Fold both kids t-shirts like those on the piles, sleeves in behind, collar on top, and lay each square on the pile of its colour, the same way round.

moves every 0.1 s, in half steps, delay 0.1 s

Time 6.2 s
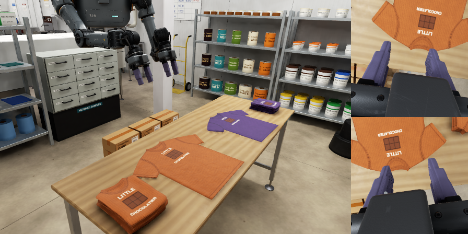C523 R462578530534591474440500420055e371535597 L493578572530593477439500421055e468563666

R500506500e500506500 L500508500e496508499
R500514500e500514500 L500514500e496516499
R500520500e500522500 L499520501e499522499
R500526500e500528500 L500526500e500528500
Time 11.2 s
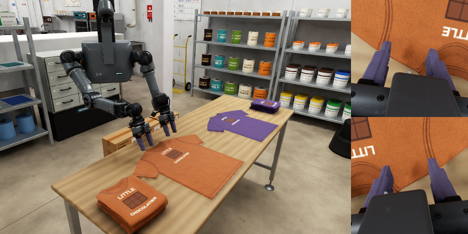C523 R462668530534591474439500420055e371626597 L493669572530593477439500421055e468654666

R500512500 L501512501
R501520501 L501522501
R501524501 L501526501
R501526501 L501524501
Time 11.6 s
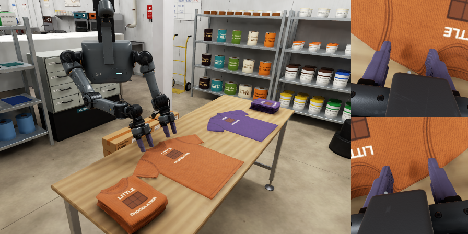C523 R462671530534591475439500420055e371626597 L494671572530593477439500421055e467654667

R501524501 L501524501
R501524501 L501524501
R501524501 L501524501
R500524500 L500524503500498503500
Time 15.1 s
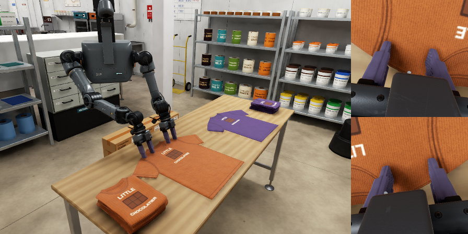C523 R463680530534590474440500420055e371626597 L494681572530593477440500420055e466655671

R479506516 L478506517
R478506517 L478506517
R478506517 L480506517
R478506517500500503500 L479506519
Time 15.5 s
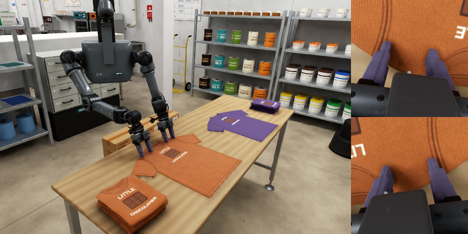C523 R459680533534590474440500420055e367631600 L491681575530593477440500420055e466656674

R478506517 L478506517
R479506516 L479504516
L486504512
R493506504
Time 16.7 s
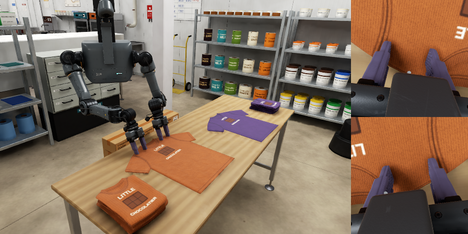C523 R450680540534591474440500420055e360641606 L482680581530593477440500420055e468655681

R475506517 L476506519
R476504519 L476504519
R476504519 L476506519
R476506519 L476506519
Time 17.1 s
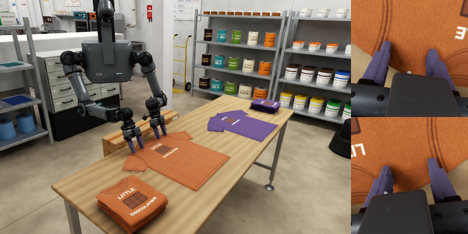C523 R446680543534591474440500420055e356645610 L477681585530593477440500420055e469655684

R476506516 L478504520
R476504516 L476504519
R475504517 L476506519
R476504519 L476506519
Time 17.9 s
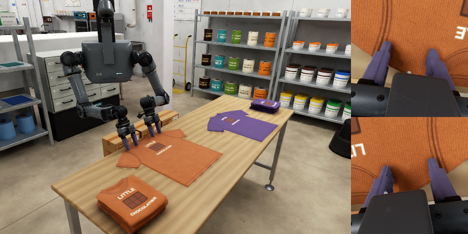C523 R437680550534590474440500420055e350651618 L468681592530593477440500420055e474653689

L485506513
R494504506
hold
hold
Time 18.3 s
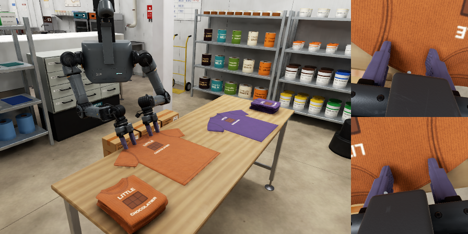C523 R434680552534591474440500420055e348652621 L466681594530593477440500420055e475652690

R499504501
Re498498490
Re497496480
Re497494475
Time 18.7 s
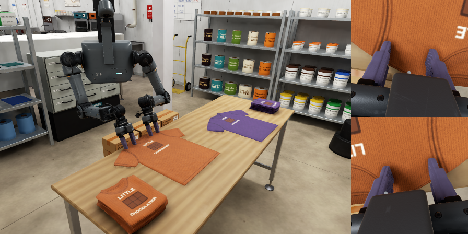C523 R434680552533591474440500420055e348652620 L465681594530593477440500420055e475652690

Re497492475
Re497490472
Re495488468
R499500501e500490475 L503498500
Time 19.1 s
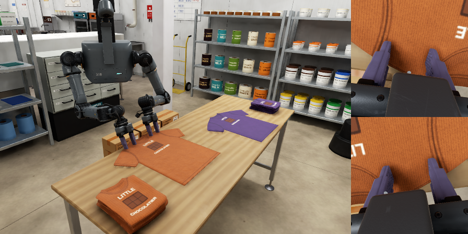C523 R434680552533591474439499420055e347650615 L465681594530593477440500420055e475652690

R499492501e511494494 L511484494500500500500
R500484500501500501500e521496507 L520472488
R504478501e526494511 L527468484499500499500
R501480501501500501500e521494510 L529472481
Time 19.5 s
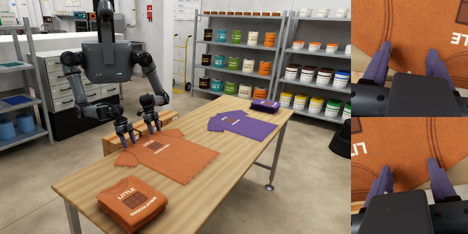C523 R434678553533591475440500420055e349649612 L468676592530593477440500420055e474653689

R500486503e518494507 L531480480500500497500
R501490504e511496503 L532488475
R504490504499500499500 L538492470497500497500
R507490507497500494503 L548496465496500496500
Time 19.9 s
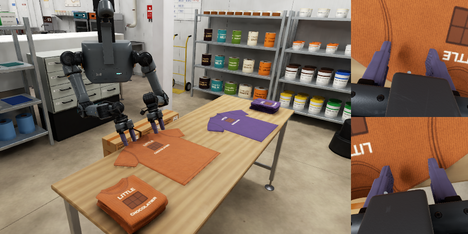C523 R434675553533591475440500420055e353648614 L476672587531592477440500420055e472654684

R507494513496500493500 L556496459497500494500
R510494515497500494504 L560496452497500494500
R512494517496500496500 L567496445496500496500
R514496520496500496500 L574498444496500496503
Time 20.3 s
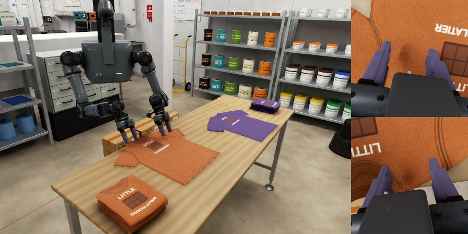C523 R436673556537589473440500420059e351649614 L488672577534590474440500420055e472654677

R513498521497500494500 L575498442496500496500
R515500525497500494500 L580498438497500494500
R519500529 L581498436497500494500
R526500534 L582496435494500494500
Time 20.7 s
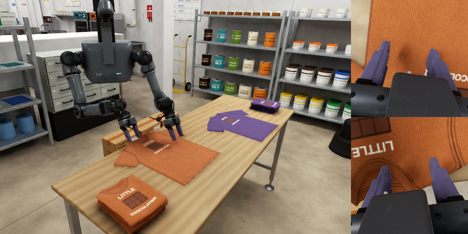C523 R439673561539587470439500421059e347650614 L506671564537589473440501420058e472652665

R532500542 L581496436494500494500
R533500549 L581498439497500494500
R535500553 L578498439497500494500
R539502555 L573498442496500496500
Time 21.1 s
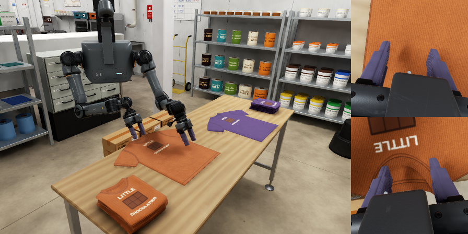C523 R446673571539587470439500421059e348650614 L524671549540587470440501420058e475647651

R541502556 L568498447496500496500
R538502556 L561498454494500494500
R536502555 L556498459496500493500
R533502549 L546500467497500494503
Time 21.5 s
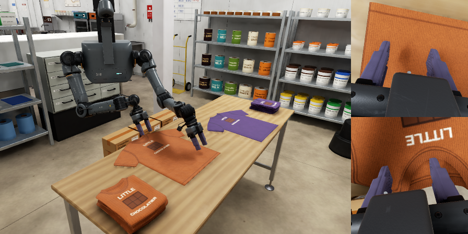C523 R455673583539587470439500421059e351649614 L538671538543584467440500420058e480638640

R529502542 L538498473496500496500
R523502534 L527500478496500496500
R517504525 L520504486
R512506517 L515510490
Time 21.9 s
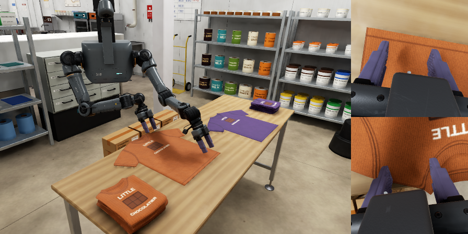C523 R461674592539587470439500421059e355647614 L545671532545582466440500420061e483632634

R507508510 L514516488
R504510504 L511518489
R501516501 L510522493
R500520503 L508526494
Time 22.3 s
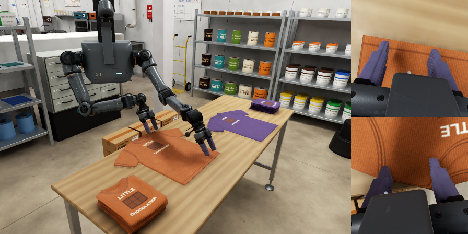C523 R463676594540587470439500421059e356646613 L549674530546582465440500420061e483628630

R500522503 L506528497
R501518501 L501522499
R500510500
L500502500500500500497
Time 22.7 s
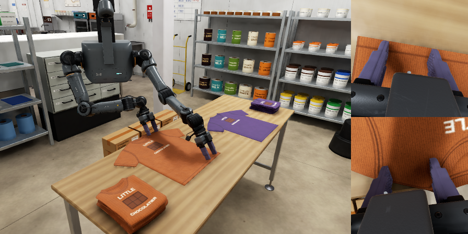C523 R463680594539587470439500421059e355646611 L549680529546582465440500420061e483627628

hold
hold
L500500500500500500496
hold
L500500500500500500503
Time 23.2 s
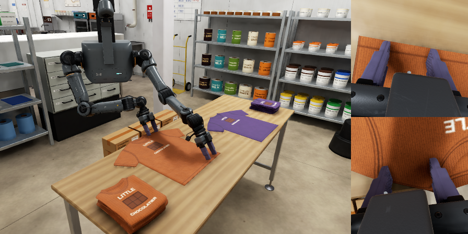C523 R463680594540587470439500420059e355646611 L549680529546582465440500420057e483627628

hold
hold
R503502500 L501502499500500500490
R503504500 L503504497500500500497
hold
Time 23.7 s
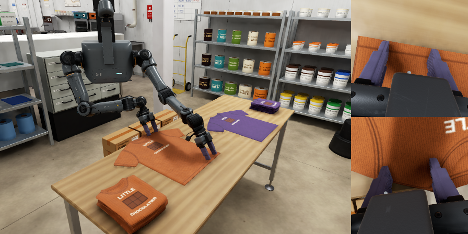C523 R463680594540587470439500420059e355646611 L550680529546582465440500420060e483627628

R500504500 L500504500
R500504500500498500493 L501504501500500500504
L501504501
hold
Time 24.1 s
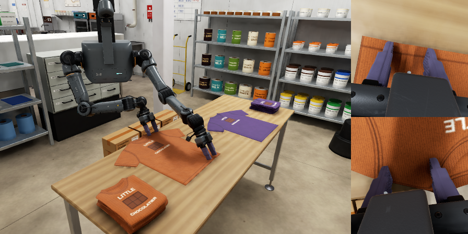C523 R464680594540587470440500420059e355646610 L550680528546582465440500420055e483626628

hold
hold
hold
R499504501500500500494 L499504501500500500493
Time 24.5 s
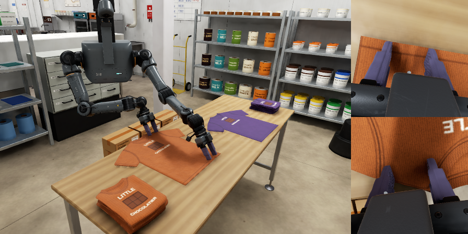C523 R464680594540587470440500420052e355646610 L550680528546582465440500420051e483626628

hold
R497504500
hold
R497504500501502499494 L499504501501500501495
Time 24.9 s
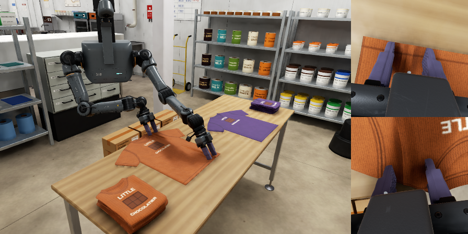C523 R464680594540586470440500420047e355645610 L550680528546582465440500420045e483626628

L497504500
R497504497500500500494 L496504499500500500494
L496504499
R494504497501500501494 L496504499500500500494
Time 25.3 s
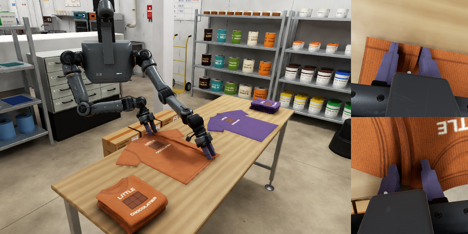C523 R463680594540586469440500420035e354646610 L550680528546582465440500420034e483626627

R494504494 L496504496
R494504494500500500495 L494504494500500500494
R493504493 L494504494
R491504494500500500494 L494504494501500501495
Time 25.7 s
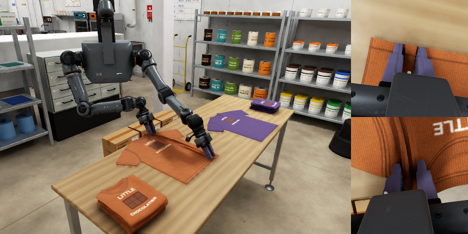C523 R463680593540586470440500420024e354646610 L549680527546582465440500420022e483625627

R491504494 L491504494
R493504493501500501494e499498496 L491504494500500500494
R493504493 L493504493
R493504493500500500496 L493504493500500500496
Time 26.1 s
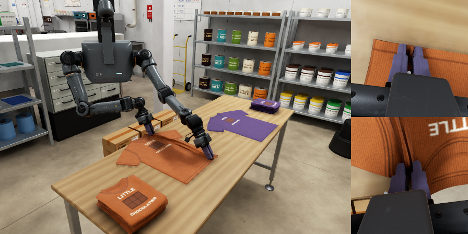C523 R462680591540586470440500420012e353646609 L548680526546582466440500420012e482624625

R493504493 L493504493
R493504493 L491504494
R493504493 L491504494
R491504494 L494504494
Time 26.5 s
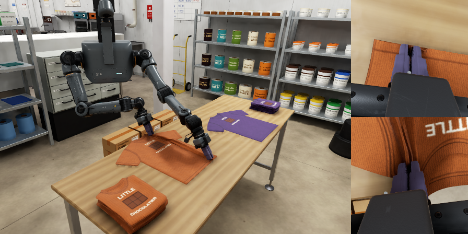C523 R461680590541586470440500420007e352646609 L547680524546582466440500420007e482623624

R491504494 L494504494
R493504493 L493504496
hold
hold
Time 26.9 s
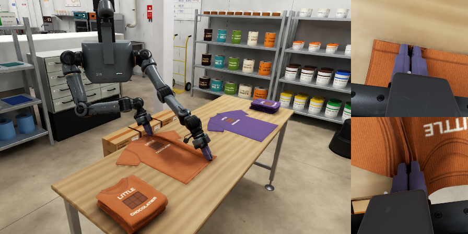C523 R460680589541586470440500420007e351646609 L546680523546582466440500420007e481622623

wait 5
Re507488482
Re512476464
Re513472460
Re513468460
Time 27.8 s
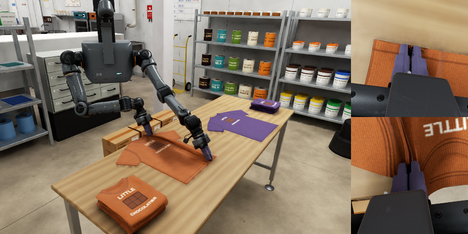C523 R460680589541586470440500420007e353643604 L546680523546582466440500420007e481622623

Re515462459
R497504500e515458456
Re516452454
Re516448454
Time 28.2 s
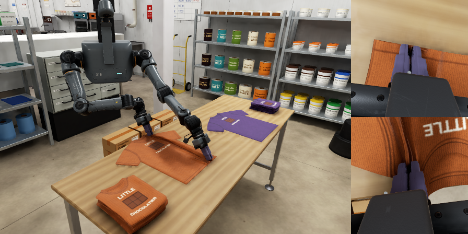C523 R460680589541586469440500420007e355635595 L546680523546582466440500420007e481622623

Re518444456
Re519438457
Re521434461
Re522432466
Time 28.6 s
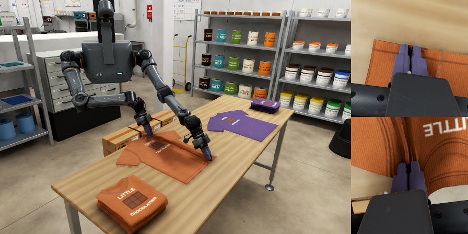C523 R460680589541586469440500420007e359623585 L546680523546582466440500420007e481622623

Re525430471
Re526426476
R497498500e521440484 L497500500
R496490499e508468491 L496490499
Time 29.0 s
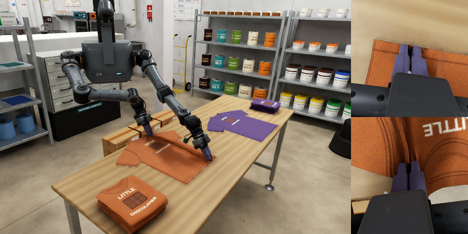C523 R460680589540586469440500420007e364607578 L546680523546582466440500420007e481622623

R496480499e500486494 L496482496
R496474496e496490493 L497478494
R496472490e494486492 L497476494
R494472489 L496476493
